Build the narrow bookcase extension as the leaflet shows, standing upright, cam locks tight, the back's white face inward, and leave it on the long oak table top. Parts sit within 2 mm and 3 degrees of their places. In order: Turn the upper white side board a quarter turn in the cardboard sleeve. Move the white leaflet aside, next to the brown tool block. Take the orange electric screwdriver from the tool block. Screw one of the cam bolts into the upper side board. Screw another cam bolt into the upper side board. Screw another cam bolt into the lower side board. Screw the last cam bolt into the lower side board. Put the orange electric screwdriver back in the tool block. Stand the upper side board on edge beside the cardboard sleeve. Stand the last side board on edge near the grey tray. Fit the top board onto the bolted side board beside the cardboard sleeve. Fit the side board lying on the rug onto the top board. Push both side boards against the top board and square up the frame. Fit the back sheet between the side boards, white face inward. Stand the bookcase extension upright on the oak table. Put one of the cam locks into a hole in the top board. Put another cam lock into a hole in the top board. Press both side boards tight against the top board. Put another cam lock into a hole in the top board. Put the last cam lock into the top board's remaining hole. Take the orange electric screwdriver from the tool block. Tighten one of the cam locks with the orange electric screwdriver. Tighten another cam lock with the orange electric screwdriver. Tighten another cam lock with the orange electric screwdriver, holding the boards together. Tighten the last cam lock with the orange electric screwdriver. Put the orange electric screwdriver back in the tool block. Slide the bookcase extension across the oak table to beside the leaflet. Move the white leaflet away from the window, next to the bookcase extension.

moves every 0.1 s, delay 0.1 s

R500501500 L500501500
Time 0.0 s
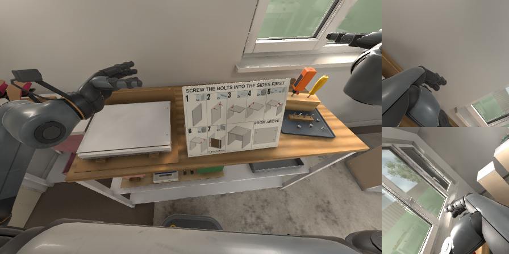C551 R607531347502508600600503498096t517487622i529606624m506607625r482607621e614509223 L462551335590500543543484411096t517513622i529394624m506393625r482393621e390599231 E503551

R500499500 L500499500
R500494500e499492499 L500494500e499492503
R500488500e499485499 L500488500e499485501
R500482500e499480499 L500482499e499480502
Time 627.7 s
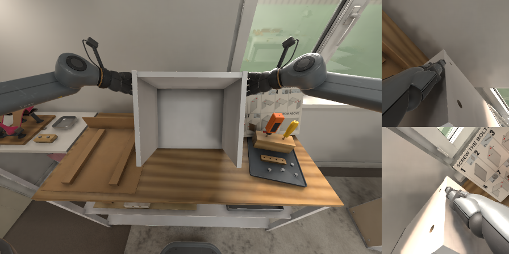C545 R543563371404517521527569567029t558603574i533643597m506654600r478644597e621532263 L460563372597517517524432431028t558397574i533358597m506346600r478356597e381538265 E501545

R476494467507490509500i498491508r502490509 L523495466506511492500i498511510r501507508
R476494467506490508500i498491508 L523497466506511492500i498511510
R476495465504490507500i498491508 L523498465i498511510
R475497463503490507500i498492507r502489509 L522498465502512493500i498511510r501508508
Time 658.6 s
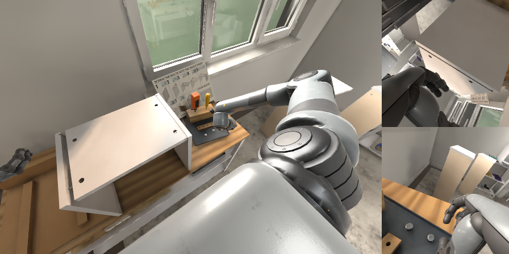C554 R558677378491597522592500538013t517526608i526567609m506544575r487540567e585563327 L384578288519506598416449519064t517493624i527413625m506413624r484413621e392528173 E467554

R500514500 L499503500
hold
hold
hold
hold
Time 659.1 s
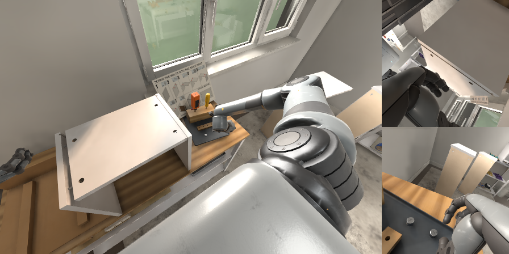C553 R558682378491597522592500538013t517526608i526567609m506544575r487540567e583568327 L384579288518508598414453519064t517493624i527413625m506413624r484413621e392529173 E467554

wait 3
R501501501500495500500
R502502502500489500500
R503503503500486500500
R504504503500486500500
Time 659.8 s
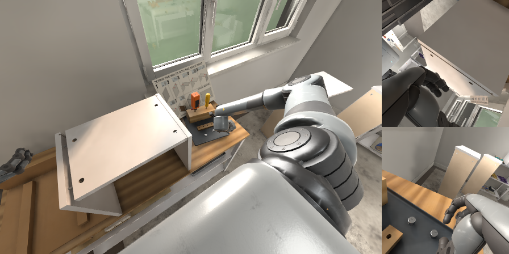C554 R558682378489597522589500545013t517526608i526567609m506544575r487540567e584567327 L384579288518508598414453519064t517493624i527413625m506413624r484413621e392529173 E467554

R505503503500485500500
R504503502500485501500
R504503502501485501500
R504504502501486500500
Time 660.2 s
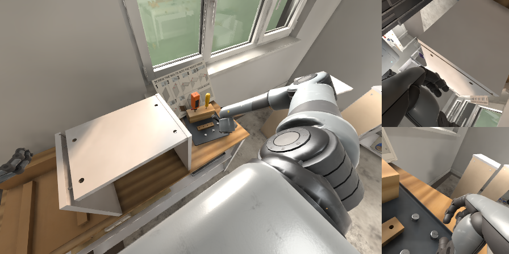C554 R560683380484597518577501564013t517526608i526567609m506544575r487540567e587564325 L384578288518508598414453519064t517493624i527413625m506413624r484413621e392529173 E467554

R503503503500487500500
R503502503500489500500
hold
hold
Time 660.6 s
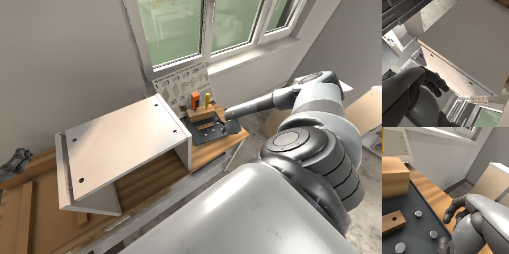C554 R561683380481597515563500578013t517526608i526567609m506544575r487540567e589563324 L384578288518508598414453519064t517493624i527413625m506413624r484413621e392529173 E467554

R500501500500500500500
hold
R500502501
R496505504
R493509506
R493511506e492504505
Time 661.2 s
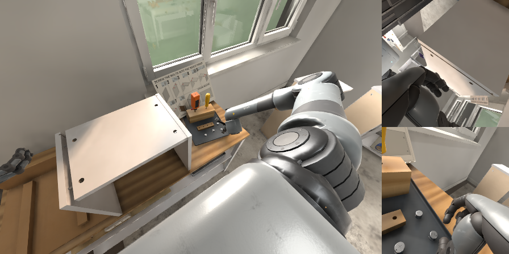C553 R561684381481597515562500579013t517526608i526567609m506544575r487540567e588564324 L384578288518508598414453519064t517493624i527413625m506413624r484413621e392529173 E467554

R495511505t500501500i500499500
R497511502
R499510500
R501506500
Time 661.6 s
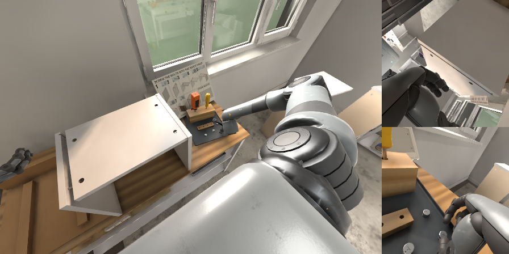C554 R558688383481597515562500579012t517526608i526567609m506544575r487540567e585568326 L384578288517508598414453519064t517493624i527413625m506413624r484413621e392529173 E467554

hold
hold
Rt500502499i500498500
Rt500504499i500495500
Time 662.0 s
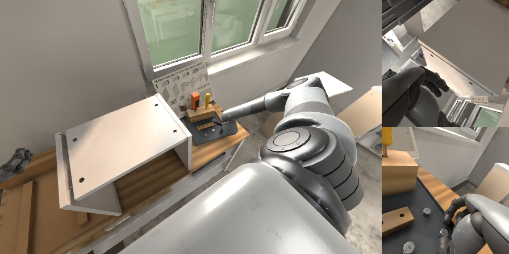C553 R558689383481597515562500579012t517527608i526566609m506544575r487540567e584568326 L384578288518507598414453519064t517493624i527413625m506413624r484413621e392529173 E467554

hold
Rt500503500i500495500
Rt500502500i500495500
Ri500495500
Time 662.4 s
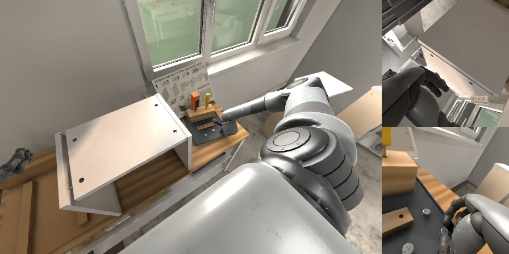C553 R558689384481597516562500579007t517530607i525563609m506544575r487540567e584568326 L384578288518507598414453519064t517493624i527413625m506413624r484413621e392529173 E467554

Rt500502500i500495500
Rt500502500i500495500
Rt500499500i500499500
Rt500501499i500498498m500500499r500500499
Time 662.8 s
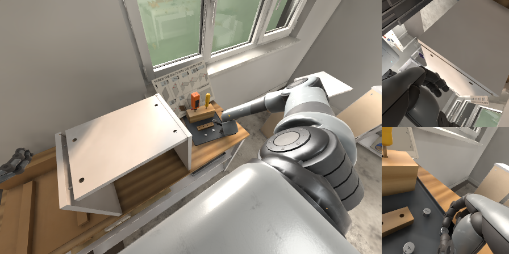C553 R558689383481597515562500579003t517532607i525558609m506544575r487540567e584568326 L384578288518507598414453519064t517493624i527413625m506413624r484413621e392529173 E467554

Rt501504498i500496497m500500497r500500497
Rt501505498
Rm500500497r500500497
Rt501506498i500495498m500500497r500500497
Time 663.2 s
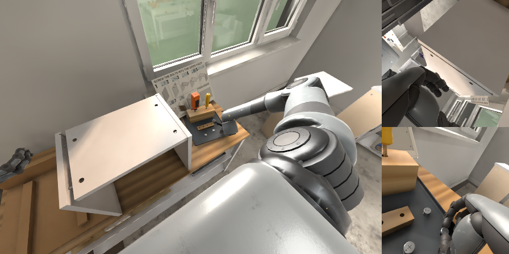C553 R558689383481597515562500579002t517532607i525557608m506544573r487540564e584568326 L384578288518508598414453519064t517493624i527413625m506413624r484413621e392529173 E467554

Rm500500497r500500497
Rm500500497r500500497
hold
R500502500m500500497r500500497
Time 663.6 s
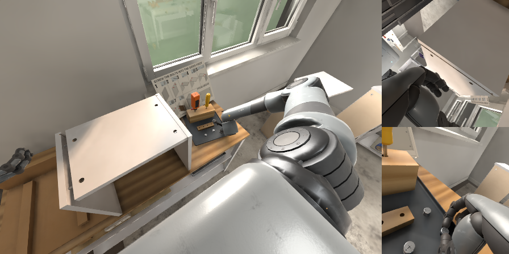C553 R558689383481597515562500579002t517532607i525557608m506544569r487540561e584568326 L384578288518507598414453519064t517493624i527413625m506413624r484413621e392529173 E467554

R500497500
R500491500
R500486500t501503499i500496498m500500497r500501499
R501485500t501502500i500498499m500501498
